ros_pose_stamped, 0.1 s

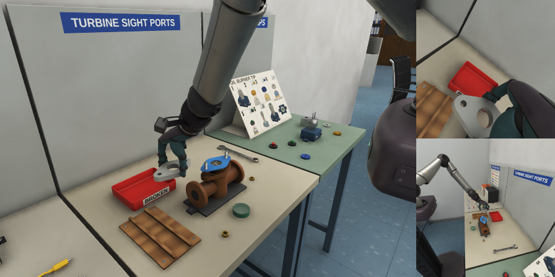R 584 132 151, -1 0 -100, 100 -8 -1, 66, tips 14 10 124, 23 92 128, 6 89 125, -10 43 56, -22 42 51. Base. Camera 121 543 505, 58 -71 -40, -78 -63 -1
pose: {position: {x: 0.5841, y: 0.1318, z: 0.1513}, orientation: {x: -0.736, y: -0.677, z: 0.003, w: 0.001}}
gripper: {position: 0.0664}
thumb: {thumb_x: 0.0142, thumb_y: 0.0096, thumb_z: 0.1244}
index: {index_x: 0.0234, index_y: 0.0924, index_z: 0.1279}
middle: {middle_x: 0.0058, middle_y: 0.0895, middle_z: 0.1253}
ring: {ring_x: -0.0097, ring_y: 0.0430, ring_z: 0.0560}
little: {little_x: -0.0218, little_y: 0.0419, little_z: 0.0505}
base: {forward: 0.0000, left: 0.0000, turn_left: 0.000}

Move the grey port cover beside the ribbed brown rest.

pose: {position: {x: 0.6011, y: 0.1811, z: 0.1201}, orientation: {x: -0.736, y: -0.677, z: 0.002, w: 0.000}}
gripper: {position: 0.0520}
thumb: {thumb_x: 0.0171, thumb_y: 0.0406, thumb_z: 0.1184}
index: {index_x: 0.0225, index_y: 0.0860, index_z: 0.1279}
middle: {middle_x: 0.0058, middle_y: 0.0705, middle_z: 0.1219}
ring: {ring_x: -0.0099, ring_y: 0.0424, ring_z: 0.0557}
little: {little_x: -0.0214, little_y: 0.0419, little_z: 0.0505}
base: {forward: 0.0001, left: 0.0000, turn_left: 0.000}
